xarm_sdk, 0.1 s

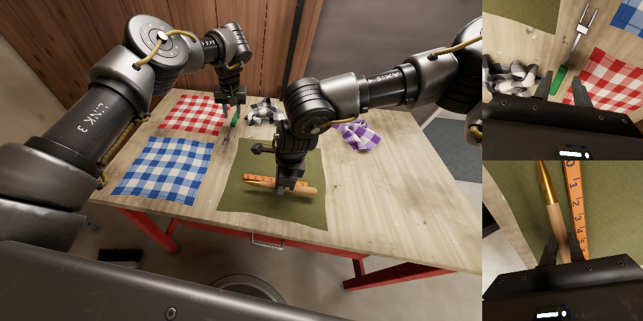R 436 -48 860, 0 0 -100, 100 1 0, 22. L 716 161 891, 13 0 -99, -11 99 -1, 38. Base. Camera 126 15 1339, 63 12 -77, 18 -98 0
right.set_servo_cartesian([436.1, -48.3, 859.5, -180.0, 0.3, 90.6])
right.set_gripper_position(172)
left.set_servo_cartesian([716.2, 161.4, 891.2, -179.2, 7.3, -173.8])
left.set_gripper_position(293)
base.move(0.0, 0.0, 0.0)

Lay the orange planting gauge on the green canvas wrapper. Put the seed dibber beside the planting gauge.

right.set_servo_cartesian([436.0, -36.2, 848.4, -180.0, 0.1, 90.6])
right.set_gripper_position(108)
left.set_servo_cartesian([725.6, 165.2, 890.0, -179.8, 8.2, -176.3])
base.move(-0.1, 0.0, 0.0)
